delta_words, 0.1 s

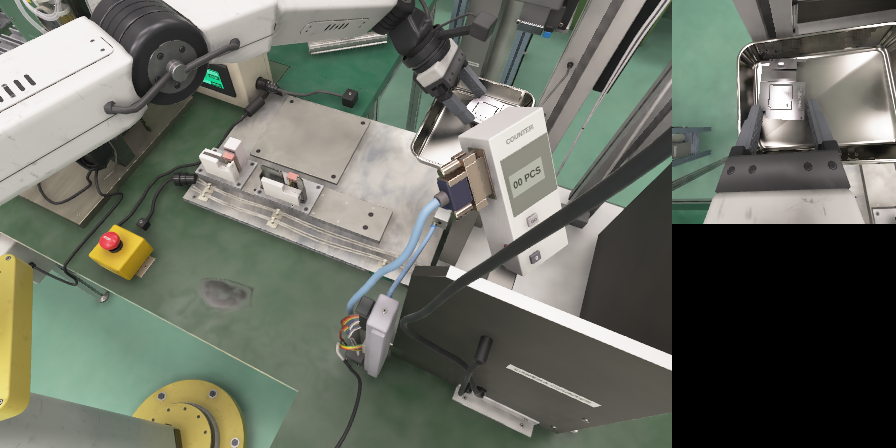R 185 486 488, 69 64 -33, -43 0 -90, 51. Camera 1405, -4 87 50, 100 5 0

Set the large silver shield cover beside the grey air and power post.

R right 0 close 3
